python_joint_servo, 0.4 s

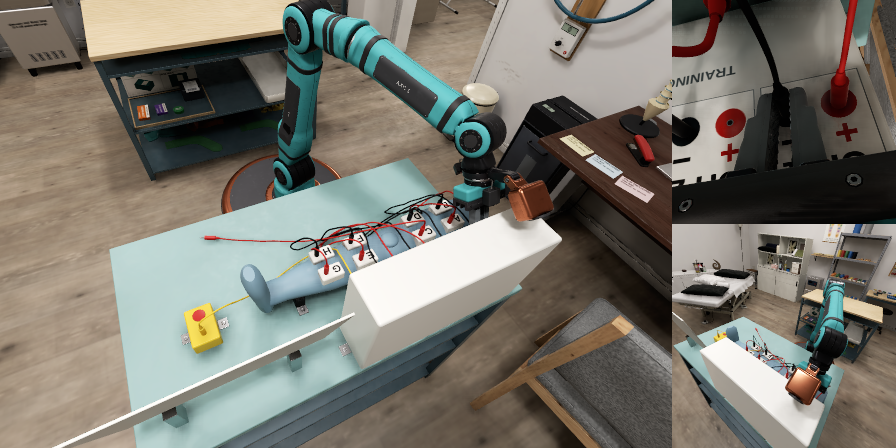R joints 1 4 93 -11 54 21, 806 -45 1008, 47 -16 -87, 31 95 -1, 11. Base. Camera 899 -668 1651, -40 47 -79, 69 72 7
arm.servo_j([0.015, 0.070, 1.629, -0.188, 0.944, 0.366])
arm.gripper.move(0.011)
base.move(0.000, 0.000, 0.000)

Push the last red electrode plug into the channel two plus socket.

arm.servo_j([0.016, 0.066, 1.635, -0.187, 0.929, 0.367])
arm.gripper.move(0.021)
